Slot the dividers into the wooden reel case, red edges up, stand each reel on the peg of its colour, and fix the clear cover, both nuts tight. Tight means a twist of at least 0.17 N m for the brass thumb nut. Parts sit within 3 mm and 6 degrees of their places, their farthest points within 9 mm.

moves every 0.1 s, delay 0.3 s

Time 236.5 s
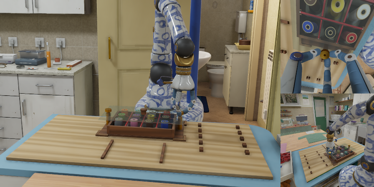C514 R538601576498600496544504590022t500472646i513508645m489507644e525497646

R500500500t500496501m489506502
Rt500500501i505503501
R499499498501500499500t500505500i499500500m500500501
R496497495503500498500
R495497494504500499500t500505500i498499500
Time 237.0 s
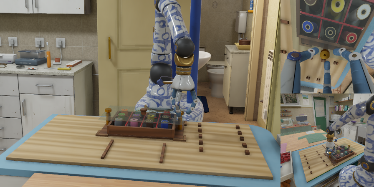C514 R538601576498600496543504590043t500466647i524513646m477513646e525497646

Ri501500500m501500500
Rt500504499i495497498m506497498
R500500500t500502500i500500501m500500501
Rt500505498i495497498m505497498
R500500500500496499500t500501501i502501501m497501501
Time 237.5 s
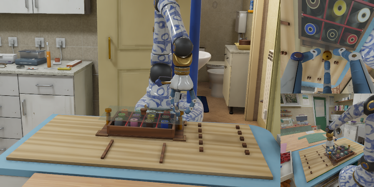C514 R536601574500600500544500590037t500472647i523513646m478513647e524497643

R500500500500489500500
R500501500500484500500
R500501500500482500500t500499500
R500500500500483500500t500506500i496498500m505497500
R500499500500485500500t500512500i491495500m510494500
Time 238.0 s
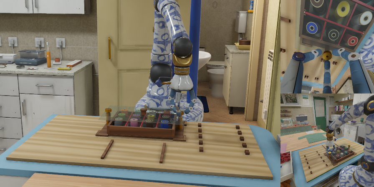C514 R536601574500600500534500594034t500475647i522512646m479512646e524497643

R500500500500490500500i490494500
Rt500505498i494496498m507497497
R500500501500499500500t500511493i487492492m514493491
Rt500518488i478487484m523487483
Rt500520488i477486483m524487483
